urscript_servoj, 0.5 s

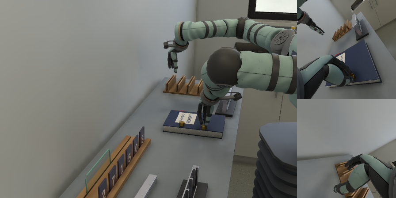R joints 51 89 -39 108 102 -126 148, 465 -488 154, 0 0 -100, 26 -97 0, 55, tips 12 5 105, 18 73 106, 3 73 106. L joints 104 22 -98 105 72 -41 60, 361 -145 52, 0 1 -100, -28 96 1, 7, tips 12 -30 105, 18 -49 106, 3 -49 105. Torso joints 238. Base. Camera 535 1004 571, 2 -93 -35, -100 -3 1
servoj([0.8845, 1.5555, -0.6777, 1.8801, 1.7825, -2.1970, 2.5817]) # right
rq_move(80) # right
set_thumb([0.012, 0.005, 0.105]) # right
set_index([0.018, 0.073, 0.106]) # right
set_middle([0.003, 0.073, 0.106]) # right
servoj([1.8199, 0.3925, -1.7070, 1.8402, 1.2511, -0.7193, 1.0483]) # left
rq_move(233) # left
set_thumb([0.012, -0.030, 0.105]) # left
set_index([0.018, -0.049, 0.106]) # left
set_middle([0.003, -0.049, 0.105]) # left
set_torso([0.238])
set_base([0.000, 0.000, 0.0000])

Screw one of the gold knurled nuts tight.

servoj([0.8843, 1.5527, -0.6771, 1.8749, 1.7791, -2.1949, 2.5767]) # right
rq_move(82) # right
set_thumb([0.013, 0.005, 0.105]) # right
servoj([1.8106, 0.3764, -1.7356, 1.7983, 1.2746, -0.6426, 0.9265]) # left
rq_move(231) # left
set_middle([0.003, -0.050, 0.106]) # left
set_base([0.000, 0.000, -0.0003])
